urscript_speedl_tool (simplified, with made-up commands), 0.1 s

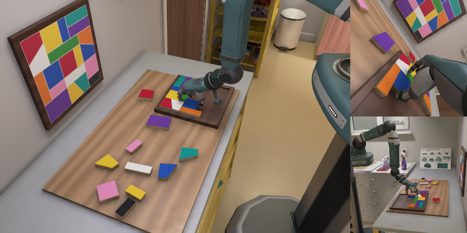R 59 696 872, -7 96 26, -92 -16 36, 43, tips 15 7 125, 15 86 125, 7 44 74. Base. Camera 746, 0 66 75, 100 0 0

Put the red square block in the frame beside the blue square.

speedl(in_tool([-0.002, -0.016, -0.022, 0.00, 0.00, 0.00]), a=5)
rq_move(140)
set_thumb([0.000, 0.000, 0.000])
set_index([0.000, 0.000, 0.000])
set_middle([0.000, 0.000, 0.000])
set_base([0.000, 0.000, 0.00])
